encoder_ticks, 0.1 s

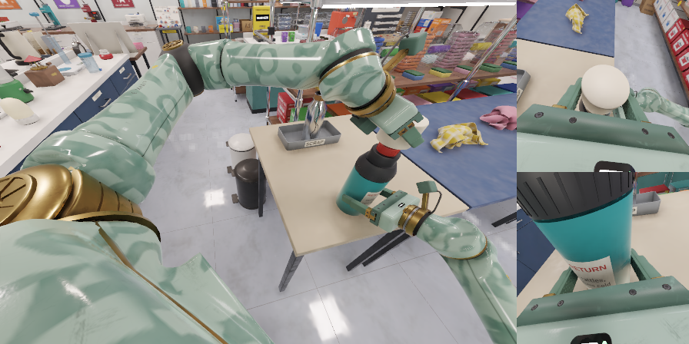R joints 55 20 -50 86 -105 47 -58, 592 48 65, 29 90 -32, 95 -30 1, 85. L joints 114 40 -88 113 -134 63 32, 593 48 272, 65 -49 -57, -60 -80 0, 64. Torso joints 233. Base. Camera 172 55 467, 51 47 -72, 68 -74 0
2671,2276,1479,3023,849,2577,1388,85,3342,2499,1050,3339,526,2760,2413,64,233,0,0,2048

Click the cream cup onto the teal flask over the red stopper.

2671,2276,1480,3024,850,2577,1387,75,3319,2503,1043,3347,499,2749,2427,54,233,0,0,2048
